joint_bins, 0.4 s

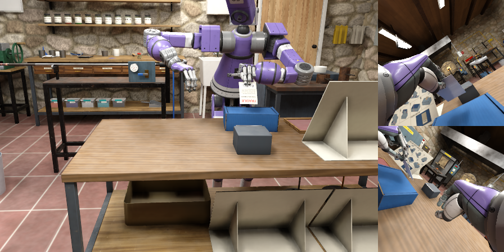R joints 27 94 -12 115 106 -15 -20, 512 -313 173, 36 21 -91, 79 45 42, 13, tips 15 33 124, 21 61 125, 4 61 125, -13 61 122. L joints 91 18 -91 121 -29 -96 85, 523 -65 197, 80 -9 -59, -59 6 -81, 0, tips 15 -40 123, 23 -51 125, 6 -51 124, -10 -43 56. Torso joints 398. Base. Camera 1886 -407 416, -96 6 -29, 6 100 1

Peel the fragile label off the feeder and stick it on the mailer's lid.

192 54 120 111 96 38 110 34 128 128 128 128 128 128 128 128 128 128 128 128 123 128 122 118 121 135 137 0 128 128 128 128 128 128 128 129 127 128 128 128 128 128 128 128
